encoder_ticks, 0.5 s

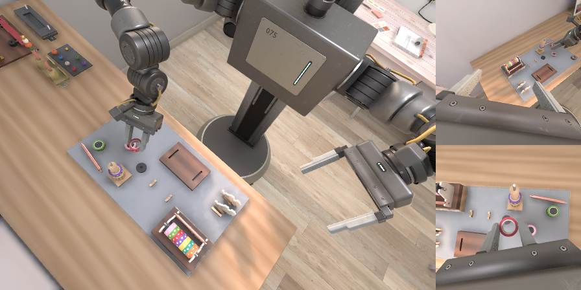R joints 108 33 -106 116 -67 -17 -22, 579 -188 943, 49 11 -87, 23 -97 0, 37. L joints 126 59 -77 129 -73 8 -61, 494 245 1195, 64 -42 -64, -70 -66 -27, 110. Torso joints 657. Camera 718 86 1566, -43 -12 -89, -59 79 18
3278,2427,845,3366,1281,1856,1797,37,3478,2717,1167,3521,1217,2133,1348,110,657

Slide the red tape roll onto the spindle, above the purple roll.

3279,2384,846,3138,1307,1937,1648,35,3480,2717,1168,3523,1216,2135,1350,110,657
